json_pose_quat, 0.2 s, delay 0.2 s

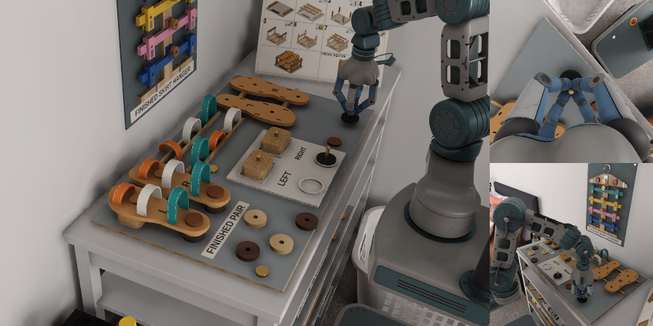R 381 -326 61, 0 0 -100, -8 100 0, 4, tips 0 -12 155, 11 0 156, 0 11 155, -12 0 155. Base. Camera 37 1078 876, 34 -73 -59, -88 -47 6
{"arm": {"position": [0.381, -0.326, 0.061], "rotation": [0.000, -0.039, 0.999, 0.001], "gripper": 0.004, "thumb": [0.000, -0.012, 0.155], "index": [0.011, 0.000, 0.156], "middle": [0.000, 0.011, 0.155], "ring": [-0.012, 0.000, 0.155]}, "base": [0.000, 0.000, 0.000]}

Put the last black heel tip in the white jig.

{"arm": {"position": [0.377, -0.256, 0.102], "rotation": [-0.001, -0.039, 0.999, 0.002], "gripper": 0.000, "thumb": [0.000, -0.002, 0.149], "index": [-0.007, 0.000, 0.144], "middle": [0.000, -0.007, 0.144], "ring": [0.006, 0.000, 0.145]}}
